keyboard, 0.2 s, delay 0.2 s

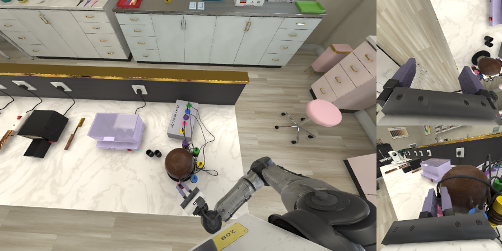R -33 616 3, -70 4 71, 71 0 70, 13. L -484 341 -142, 0 100 0, 63 0 78, 94. Base. Head -26 64. Camera 820, 0 90 44, 100 0 0

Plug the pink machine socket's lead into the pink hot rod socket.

R> d1 f3 s1 x13
